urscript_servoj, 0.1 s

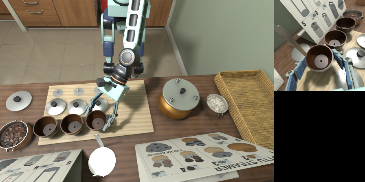R joints -11 60 -19 73 127 -21 92, 798 -136 94, 57 -48 -67, -64 -77 0, 85. Torso joints 377. Camera 1025 -44 684, -52 12 -85, 8 99 9
servoj([-0.1837, 1.0483, -0.3230, 1.2767, 2.2097, -0.3581, 1.6094])
rq_move(98)
set_torso([0.377])

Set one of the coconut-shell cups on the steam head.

servoj([-0.1839, 0.9565, -0.2903, 1.3368, 2.1929, -0.3555, 1.5541])
rq_move(118)
